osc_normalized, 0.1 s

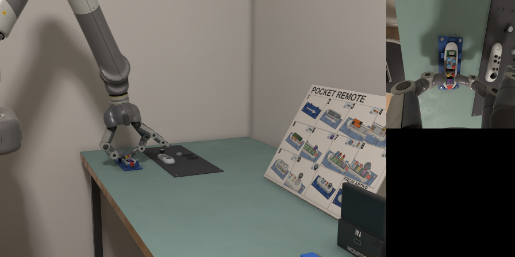R 494 160 36, 15 12 -98, 99 -5 15, 19, tips 0 -22 158, 30 123 159, 0 20 160, -30 124 158. Camera 79 -1279 404, 40 90 -19, 91 -41 -1

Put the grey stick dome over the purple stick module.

[0.008, 0.003, 0.056, 0.000, 0.000, 0.014, 0.71, 0.000, 0.000, 0.000, 0.000, -0.006, 0.001, 0.000, 0.000, 0.000, 0.000, 0.000, 0.000]
